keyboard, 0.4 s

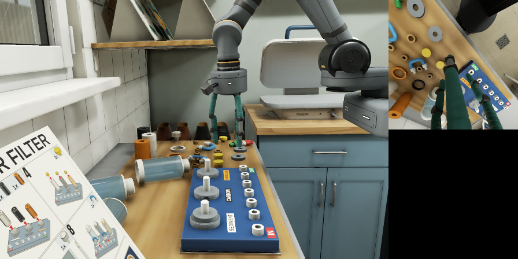R 100 252 899, 3 100 4, 100 -3 -8, 74. Base. Camera 1207, -1 24 97, 100 3 0

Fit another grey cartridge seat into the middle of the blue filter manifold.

> d27 f31 w88 e15 j1
